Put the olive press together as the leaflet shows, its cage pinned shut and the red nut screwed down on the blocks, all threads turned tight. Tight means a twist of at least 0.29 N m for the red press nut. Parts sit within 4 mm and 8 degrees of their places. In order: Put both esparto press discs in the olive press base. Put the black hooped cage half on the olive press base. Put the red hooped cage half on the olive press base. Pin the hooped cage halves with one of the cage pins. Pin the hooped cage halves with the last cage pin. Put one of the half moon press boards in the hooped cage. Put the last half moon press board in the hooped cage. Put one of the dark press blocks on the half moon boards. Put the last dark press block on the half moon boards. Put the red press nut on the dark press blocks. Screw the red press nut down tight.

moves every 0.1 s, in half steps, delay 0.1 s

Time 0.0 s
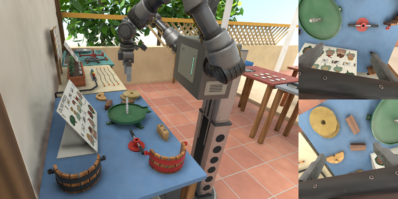C525 R459593568500600500521500402110e497500612 L475576463500600500521500402110e525474430

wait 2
R500498506
R501496517499500502500
R501492530499498504500
R504490539496498505500e535504535
R507490549496496507500e545506542
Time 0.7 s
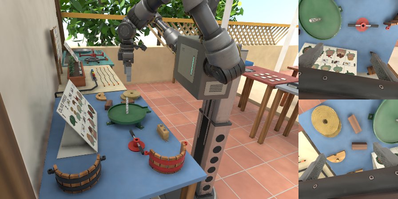C525 R459592573498600499522499402110e502501616 L475577463500600500521500402110e525474430

R509492556493496508500e555514551
R512498559493494508500e557524556
R517502558491492508500e561534560
R521510553491488510500e564542561
R523518545489484509500e562556560
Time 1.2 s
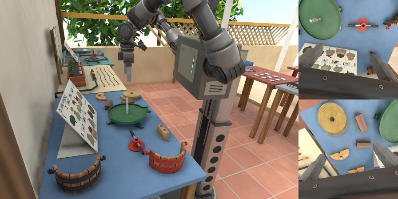C525 R462591586492599492527494404110e513506628 L475576463500600500521500402110e525474430

R525528533486482510500e559572559
R525534519484478510500e554582555
R520542502482472511500e540590545
R516546484482466511500
R511550466481462513500
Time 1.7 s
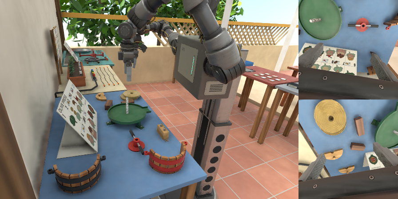C525 R468600592486596475547484413110e528524642 L475576464500600500521500402110e525474430

R507548447483460513500e497608516
R503544432482456515500e484602505
R500538422484452518500e474598496 Le502500501
R495528412485450520500e464594486
R493520405487450521500e449582477
